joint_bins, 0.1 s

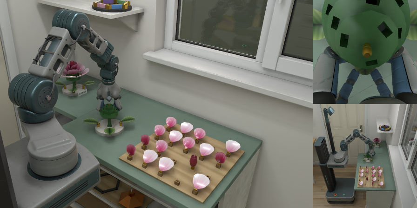R joints -69 61 39 101 -6 33 -78, 546 246 54, 10 11 -99, -1 99 11, 46, tips 0 -32 158, 33 0 157, 0 32 157, -31 0 157. Torso joints 579. Base. Camera -369 -664 771, 73 51 -47, 59 -81 4

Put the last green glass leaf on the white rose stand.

128 128 128 128 128 128 128 82 128 126 128 130 128 128 128 130 128 126 128 128 128 128 128 128
